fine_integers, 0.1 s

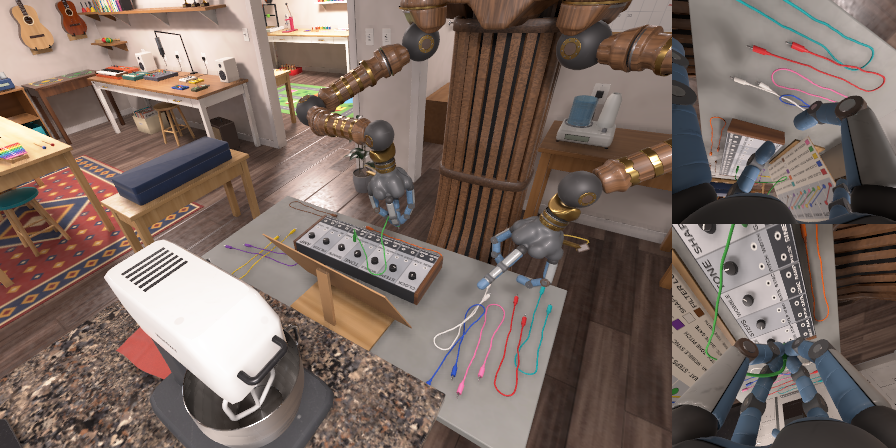R 540 -86 225, -7 17 -98, -42 89 18, 4, tips 0 -11 177, 12 0 179, 0 13 179, -11 0 178. L 545 260 169, 14 -30 -94, 36 90 -23, 44, tips 0 31 163, 146 0 157, 0 -32 163, -144 0 159. Base. Camera 1343 325 879, -62 -51 -59, -58 81 -9
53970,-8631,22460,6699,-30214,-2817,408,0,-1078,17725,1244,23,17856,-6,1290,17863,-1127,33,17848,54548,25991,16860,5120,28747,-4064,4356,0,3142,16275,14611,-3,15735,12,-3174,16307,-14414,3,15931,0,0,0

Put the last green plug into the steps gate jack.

49870,-8717,19381,9674,-29717,-1237,0,0,2315,14925,-3756,175,12856,3,-3841,12818,3885,27,12834,53817,30014,13006,2493,30372,-2249,4356,0,3155,16280,14596,-3,15751,13,-3213,16226,-14656,3,15695,-1,2,-2
